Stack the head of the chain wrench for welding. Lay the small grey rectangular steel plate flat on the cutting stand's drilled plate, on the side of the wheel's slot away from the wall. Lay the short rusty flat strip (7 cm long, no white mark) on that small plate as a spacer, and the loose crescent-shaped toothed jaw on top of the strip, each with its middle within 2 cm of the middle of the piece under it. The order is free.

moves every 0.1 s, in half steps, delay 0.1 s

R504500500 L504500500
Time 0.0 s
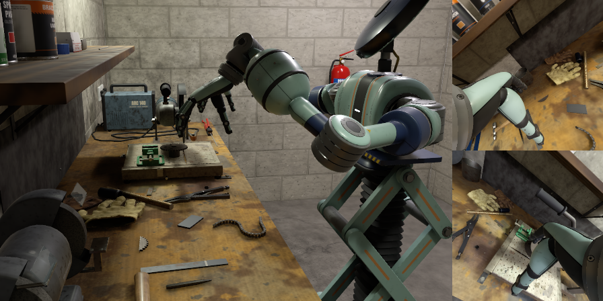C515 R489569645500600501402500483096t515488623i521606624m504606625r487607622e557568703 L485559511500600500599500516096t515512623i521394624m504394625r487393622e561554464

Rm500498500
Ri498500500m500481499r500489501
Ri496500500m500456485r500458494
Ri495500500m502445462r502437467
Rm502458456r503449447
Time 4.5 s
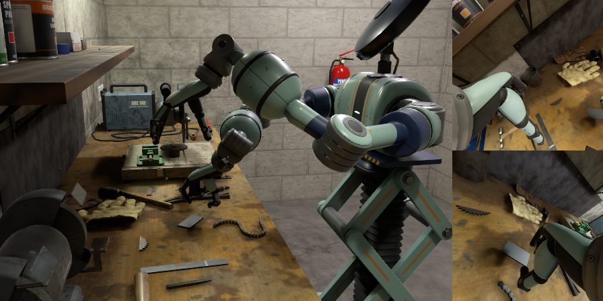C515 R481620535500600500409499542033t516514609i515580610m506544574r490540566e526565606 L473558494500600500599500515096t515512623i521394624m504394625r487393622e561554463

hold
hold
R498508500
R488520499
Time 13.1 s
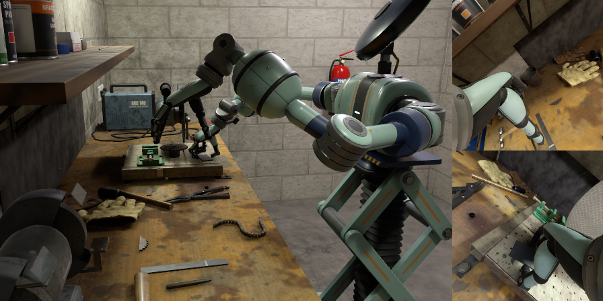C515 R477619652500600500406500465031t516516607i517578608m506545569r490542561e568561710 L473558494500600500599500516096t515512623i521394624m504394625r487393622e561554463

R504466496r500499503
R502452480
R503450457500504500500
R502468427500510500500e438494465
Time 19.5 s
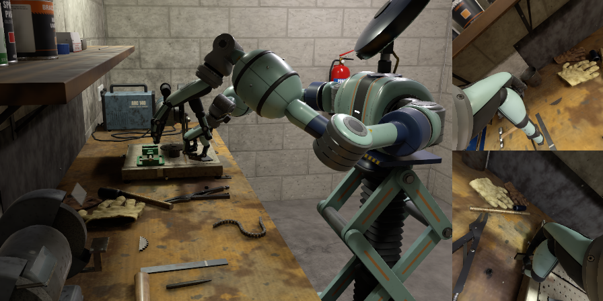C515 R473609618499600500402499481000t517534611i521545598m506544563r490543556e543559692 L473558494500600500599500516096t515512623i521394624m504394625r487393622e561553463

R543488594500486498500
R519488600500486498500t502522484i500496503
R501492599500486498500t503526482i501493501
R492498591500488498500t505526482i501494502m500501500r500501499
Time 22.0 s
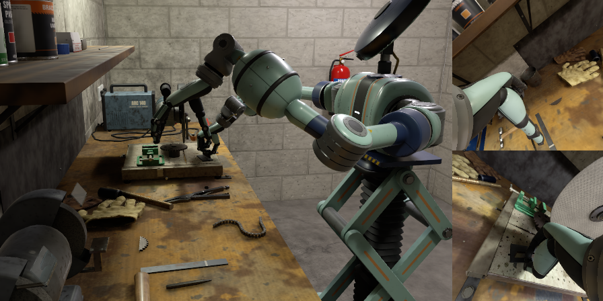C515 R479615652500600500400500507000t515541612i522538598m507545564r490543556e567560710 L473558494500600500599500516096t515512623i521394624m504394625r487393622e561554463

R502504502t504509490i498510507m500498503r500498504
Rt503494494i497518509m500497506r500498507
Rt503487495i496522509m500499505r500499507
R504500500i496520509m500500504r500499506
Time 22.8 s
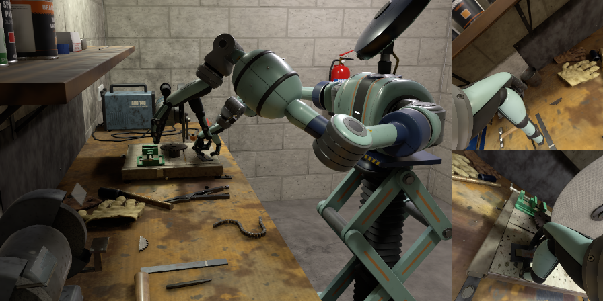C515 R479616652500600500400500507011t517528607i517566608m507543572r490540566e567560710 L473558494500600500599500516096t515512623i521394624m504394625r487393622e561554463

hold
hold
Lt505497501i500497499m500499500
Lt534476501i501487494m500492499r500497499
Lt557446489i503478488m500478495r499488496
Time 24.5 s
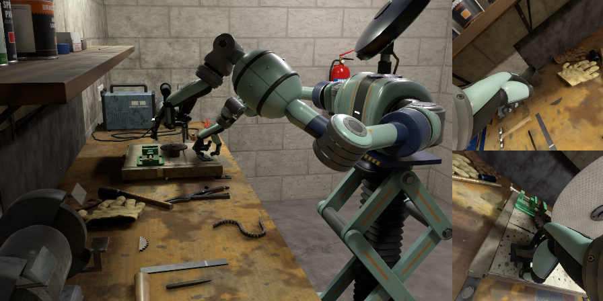C515 R479616652500600500400500507012t517528607i517566608m507543574r490540566e567560710 L473558494500600500599500516000t534419594i529387620m505460569r490464567e561554463

Lt500503501r500499494
R502490500t500497500i500503500 L502504502
R502476500t499493500i499507499 L500512502r500499497
R503464488i499506500 L496528504
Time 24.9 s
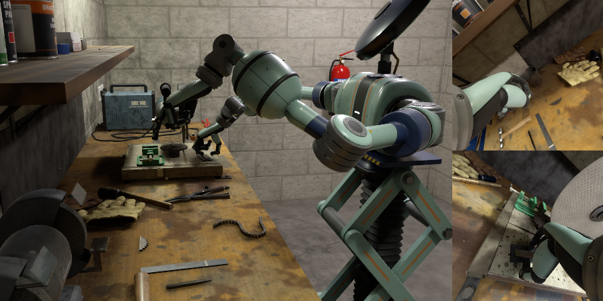C515 R479614652499600500400499507016t517525607i517569608m507543574r490540566e567559710 L473559495500600500599500516000t533422595i529390622m505460564r490463559e561554463

R502458464 L493546505
R499466434498496500500i500501500 L487566508500498502500
R498480410498492500500 L483584508
R498492396498490500500 L481594508
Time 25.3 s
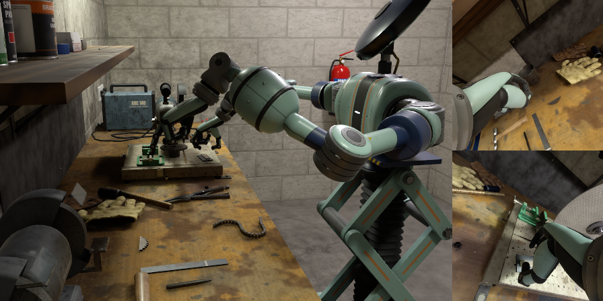C515 R479608642499600499400499505022t516521607i517572608m507543574r490540566e562559707 L470570496499600500599501516000t533422595i529390622m505460564r490463559e561559463

R498496394496490500500e421500439 L481594510500498502500
R498496394496490500500 L481594510
R498494394496490502500 L483594510500500504500
R500496393496490502500 L483594510e492542521
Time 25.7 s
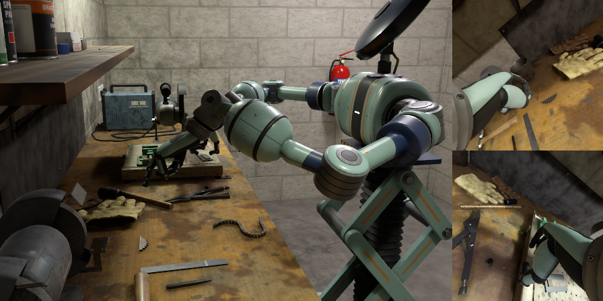C515 R478607619499600496400499498022t516521607i517572608m507543574r490540566e549558697 L465591498498600500598502517000t533422595i529390622m505460564r490463559e562570464

R498496394496492500500 L485592510498498502500e489536525
R498496394496492500500 L487584508
R498496394496490502500 L491580505
R498498396496490502500e447508409 L494566505
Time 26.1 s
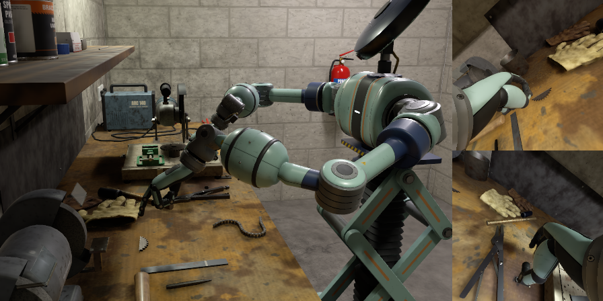C515 R477607596499600494400499491022t516521607i517572608m507543574r490540566e536559682 L461611499497600499598503518000t533422595i529390622m505460564r490463559e562578466

R498496396496492500500e454506411 L498548504
R499494401496492500500e460506410 L500526502
R500496413496492502500e469506421 L502512500
R501496436498494502500
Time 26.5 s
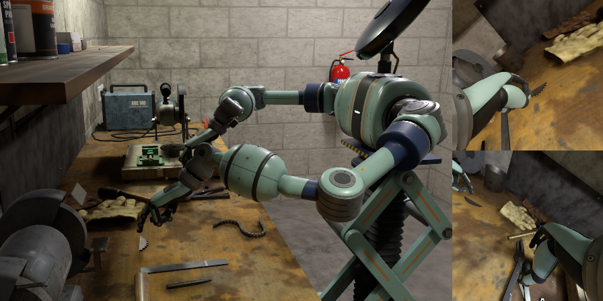C515 R477606572499600491401498484022t516521607i517572608m507543574r490540566e526559662 L460620500497600499598503518000t533422595i529390622m505460564r490463559e563583467

R501496458498496500500
R503498475498498500500
hold
hold
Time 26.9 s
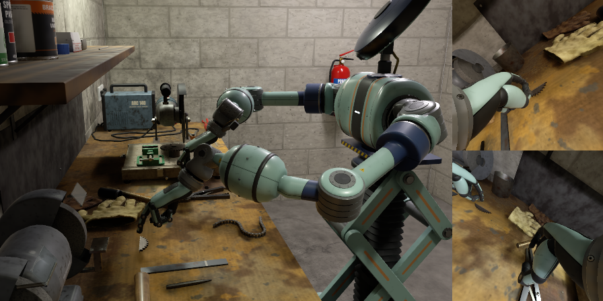C515 R477606565499600490402498482022t516521607i517572608m507543574r490540566e524559657 L460620500497600499598503518000t533422595i529390622m505460564r490463559e563583467

hold
hold
L494510501
L484522502502502500500
L486528504
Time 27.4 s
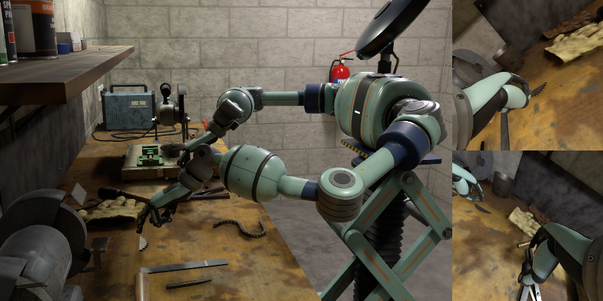C515 R477606566499599490402497482022t516521607i517572608m507543574r490540566e524560657 L459622500497600499598503518000t533422595i529390622m505460564r490463559e562584469

L490526503500502500500
L496524500
L502522500
L504520502
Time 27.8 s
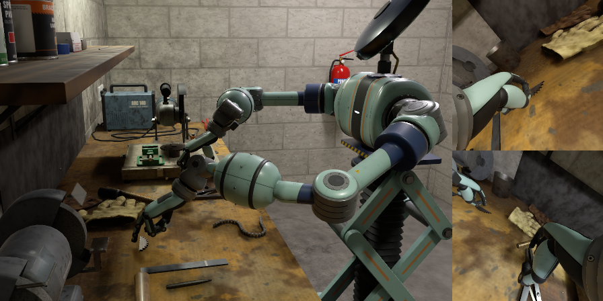C515 R476606566499599490402498482022t516521607i517572608m507543574r490540566e524560657 L456627500497600500599502517000t533422595i529390622m505460564r490463559e561585471

L504520502
hold
hold
hold
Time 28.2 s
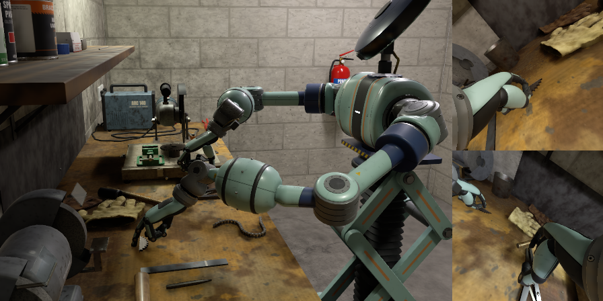C515 R477606566499599490402497482022t516521607i517572608m507543574r490540566e524560657 L456630500496600500598504517000t533422595i529389621m505460564r490463559e562587471

L514508502
L527508503i500502500
L537506506
L543504505i500506502
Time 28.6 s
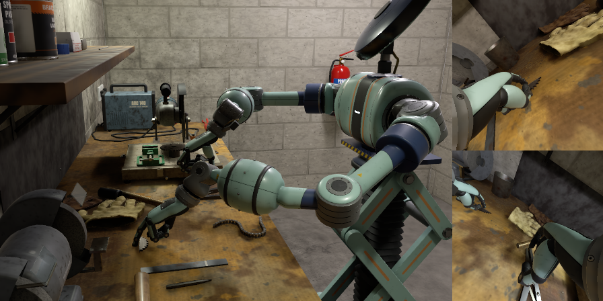C515 R476606566499599490402498482022t516521607i517572608m507543574r490540566e524560657 L458631500496600500598504517000t533422595i529386620m505460564r490463559e563588470

L545502507i500505502e509502491
L547502507i500507503
L545502507i500505502
L545502507i500506502
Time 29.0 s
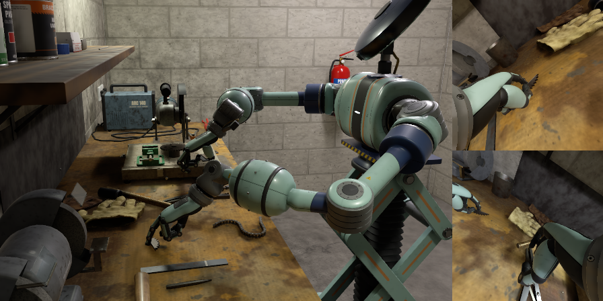C515 R477606566499599490402497482022t516521607i517572608m507543574r490540566e524560657 L467630502496600500598504517000t533422595i529387620m505460564r490463559e568589464

L545502507i499506503
L545502507
L545502505i499507503
L543502505
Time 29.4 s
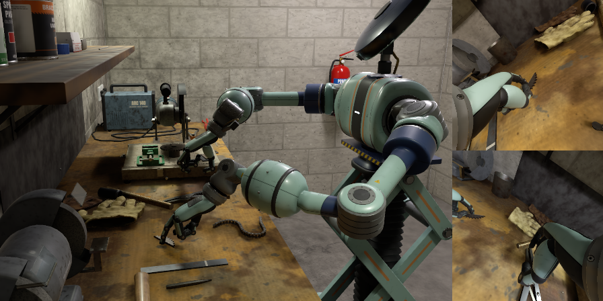C515 R477606566499599490402497482022t516521607i517572608m507543574r490540566e524560657 L475630503496600500598504517000t533422595i529388621m505460564r490463559e573590460

L539502506
L535502506
L523502503
hold
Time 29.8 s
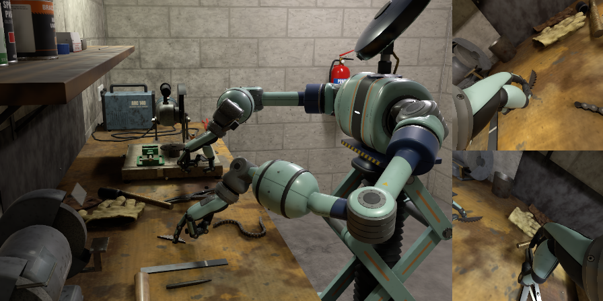C515 R477606566499599490402497482022t516521607i517572608m507543574r490540566e524560657 L482630504496600500598504517000t533422595i529390622m505460564r490463559e577591457

hold
hold
R502500496500496500500 L504490498
R501500488502492502500 L503474494
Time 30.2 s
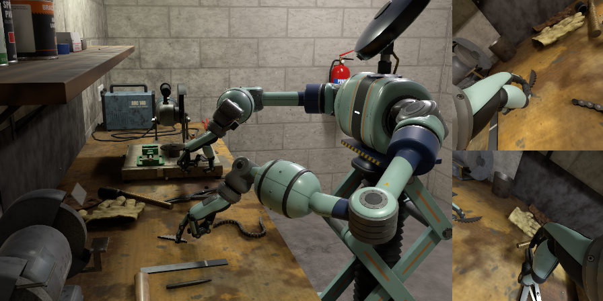C515 R477606566499599490402497482022t516521607i517572608m507543574r490540566e524560657 L483630505496600500598504517000t533422595i529391622m505460564r490463559e577591457

R500502478504488504500 L505456489
R498502468507482505500 L506440485i500497499
R497504454507474505500 L509428477i500496498e489466493
R496504446509468505500 L513420470i500496498e493460489
